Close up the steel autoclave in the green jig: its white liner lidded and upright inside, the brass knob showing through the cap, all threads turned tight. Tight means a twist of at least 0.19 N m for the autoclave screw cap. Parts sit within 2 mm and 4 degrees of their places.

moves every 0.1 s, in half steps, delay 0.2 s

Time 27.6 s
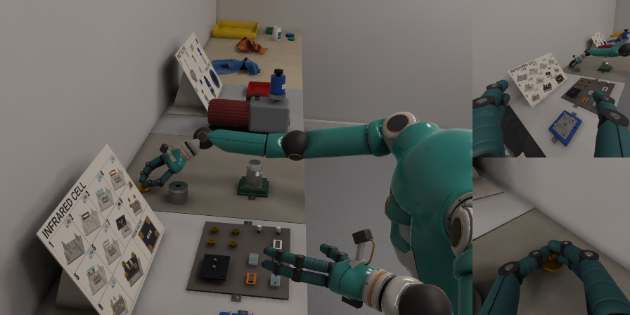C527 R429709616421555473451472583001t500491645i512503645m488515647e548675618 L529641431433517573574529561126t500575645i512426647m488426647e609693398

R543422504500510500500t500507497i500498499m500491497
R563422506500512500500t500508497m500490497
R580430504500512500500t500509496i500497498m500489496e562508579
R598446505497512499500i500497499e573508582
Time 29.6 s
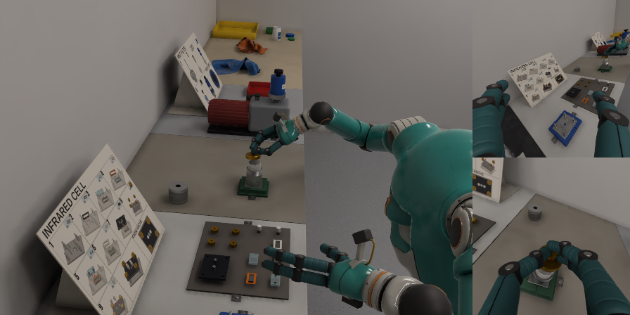C527 R517681621417555502483471594000t500492645i512501644m488515647e616686660 L529641431433517573574529561126t500575645i512426647m488426647e609693398

hold
hold
R502502499503500501500
R502506496507500503500t500508497m500488495
R504512495512500504500
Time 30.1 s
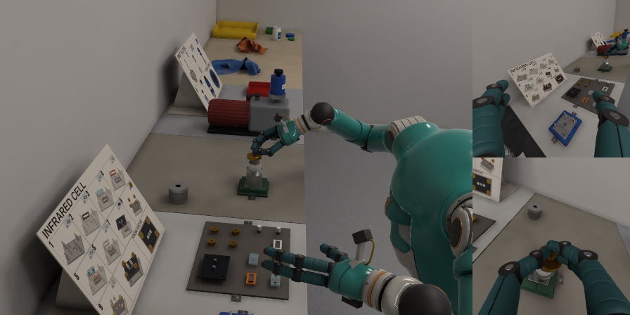C527 R517681621417555502483471594000t500492645i512501644m488515647e617686660 L529641431433517573574529561126t500575645i512426647m488426647e609693398

R504514495515500505500e508494502
R504512495512500504500e511478510
R502510496508500502500e509470514
R502512499e508482509
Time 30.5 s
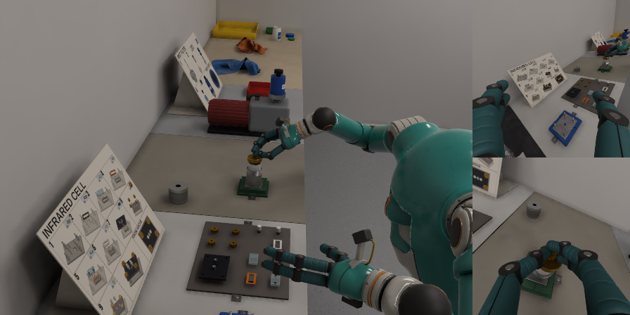C527 R518683621415553506484463592000t500491645i512501644m488514647e618686660 L529641431433517573574529561126t500575645i512426647m488426647e609693398

R502512499
hold
hold
hold
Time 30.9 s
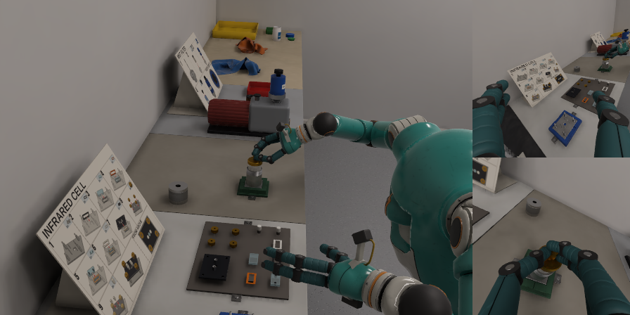C527 R518686620415552508484460590000t500491645i512501644m488514647e620683662 L529641431433517573574529561126t500575645i512426647m488426647e609693398

R500502500t500507497m500491497
R500502500500502500500t500502499i500499500m500497499e500488504
Rt500499500i500501500m500501500e499474510
R500500500t500498500i500502500m500502500e501466513
R498496501500502500500t500496500i500504500m500503500e498456515
